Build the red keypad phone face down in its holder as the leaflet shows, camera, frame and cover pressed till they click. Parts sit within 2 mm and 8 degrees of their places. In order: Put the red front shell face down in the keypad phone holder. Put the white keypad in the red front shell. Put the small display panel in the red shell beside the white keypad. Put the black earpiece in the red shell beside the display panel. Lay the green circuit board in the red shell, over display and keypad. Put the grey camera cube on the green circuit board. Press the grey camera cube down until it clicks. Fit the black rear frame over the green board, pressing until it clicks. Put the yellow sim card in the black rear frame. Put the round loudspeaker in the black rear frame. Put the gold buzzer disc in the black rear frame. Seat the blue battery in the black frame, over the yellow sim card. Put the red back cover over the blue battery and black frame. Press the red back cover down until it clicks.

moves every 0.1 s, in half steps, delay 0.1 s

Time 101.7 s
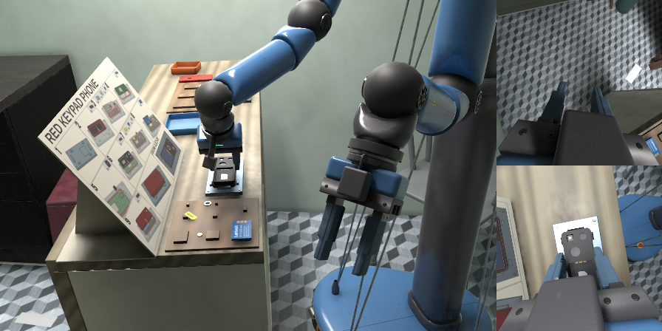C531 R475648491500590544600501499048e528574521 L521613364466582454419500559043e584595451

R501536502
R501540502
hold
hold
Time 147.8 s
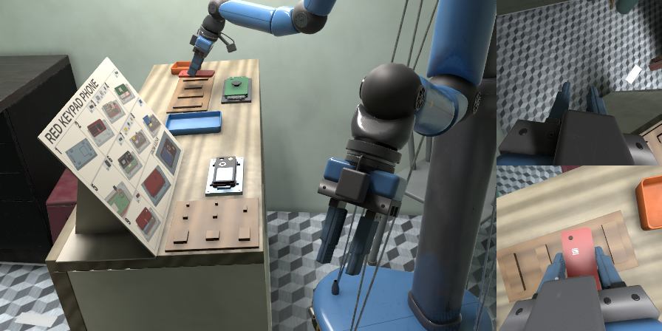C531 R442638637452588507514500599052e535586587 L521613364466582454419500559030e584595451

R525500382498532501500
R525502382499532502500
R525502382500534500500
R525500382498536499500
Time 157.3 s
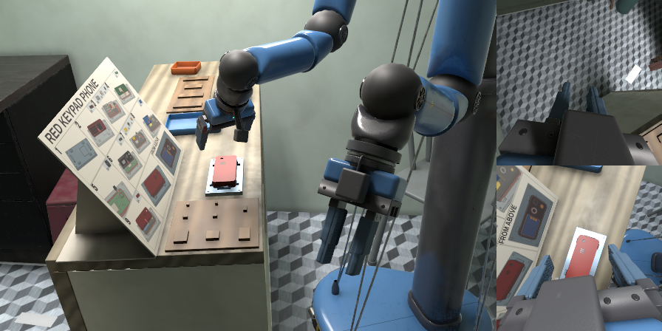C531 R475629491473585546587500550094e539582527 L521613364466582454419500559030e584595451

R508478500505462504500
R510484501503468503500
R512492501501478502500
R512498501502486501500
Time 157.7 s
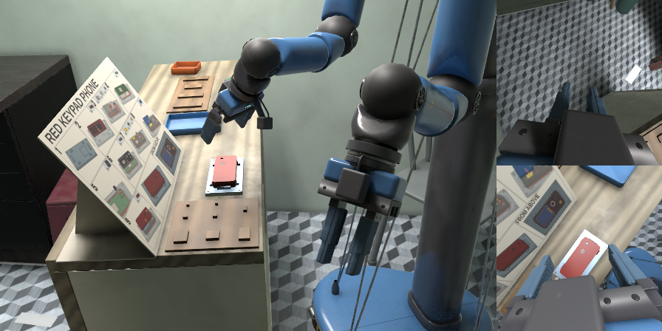C531 R476624491458582538568500573094e546587533 L521613364466582454419500559030e584595451

R508500502502492501500
hold
hold
hold
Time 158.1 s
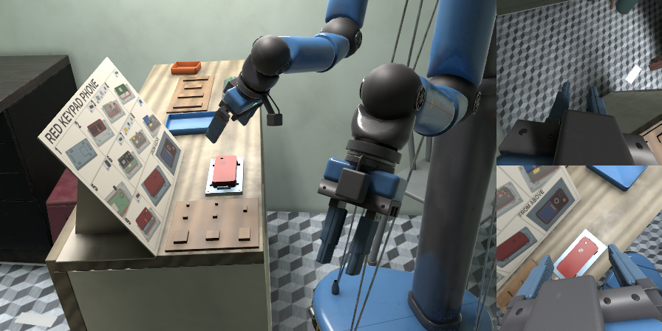C531 R478624491455582536563500578094e548588535 L521613364466582454419500559030e584595451

hold
hold
R500500500
hold
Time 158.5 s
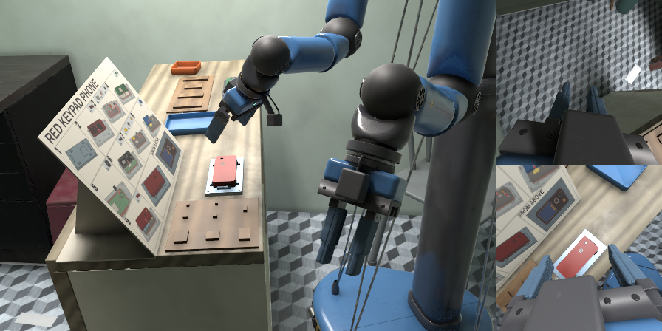C531 R478624491455582536563500578094e548588535 L521613364466582454419500559030e584595451

hold
hold
hold
hold
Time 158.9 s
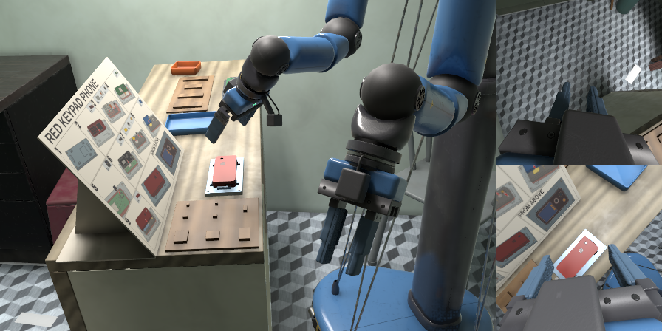C531 R478624491455582536563500578094e548588535 L521613364466582454419500559030e584595451

done
